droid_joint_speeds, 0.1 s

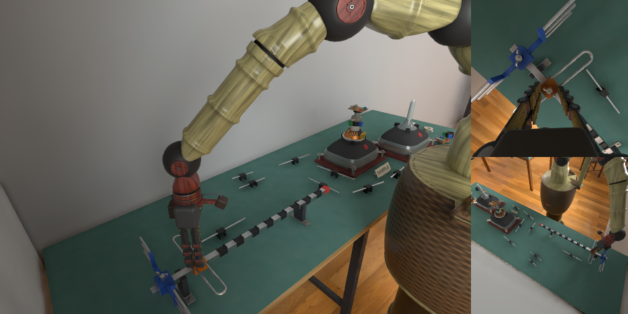R joints -59 47 28 63 1 42 4, 390 612 874, 0 1 -100, 82 -57 -1, 39. Torso joints 324. Base. Camera -126 794 1432, 75 -47 -47, -55 -83 -5

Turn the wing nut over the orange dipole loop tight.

[-0.01, 0.03, -0.02, -0.03, 0.01, 0.04, -2.10, 0.70, 0.000, 0.000, 0.000, 0.00]
